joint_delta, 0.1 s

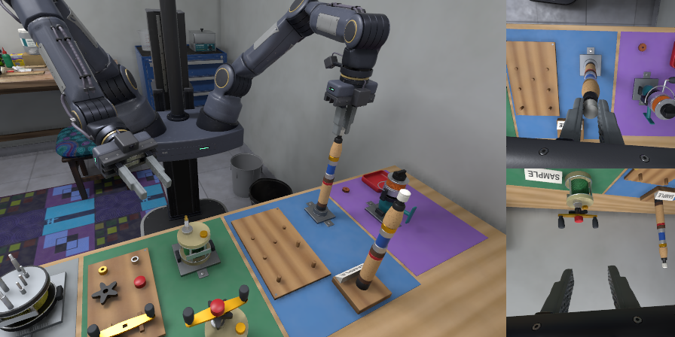R joints 6 29 7 115 -35 -28 0, 598 -113 253, 83 43 -34, -46 89 0, 42. L joints 25 34 35 64 -39 90 8, 543 349 292, 0 0 -100, -2 100 0, 17. Torso joints 495. Base. Camera 1049 -100 583, -77 32 -56, 35 93 6

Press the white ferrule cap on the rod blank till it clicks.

R500501500500500499499500 L499500500495500503498528 B500500500
